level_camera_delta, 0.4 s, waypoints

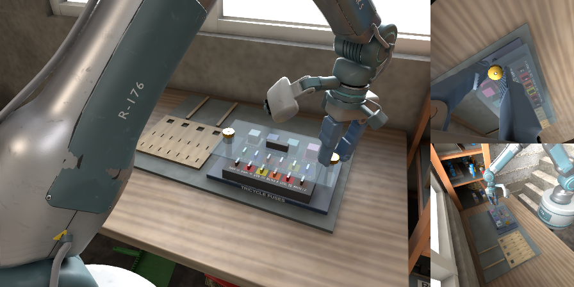R 217 460 551, -11 99 -3, -95 -11 -31, 26. Base. Camera 559, -2 60 80, 100 4 0

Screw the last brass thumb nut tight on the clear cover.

R502500510500601500474 B500500500
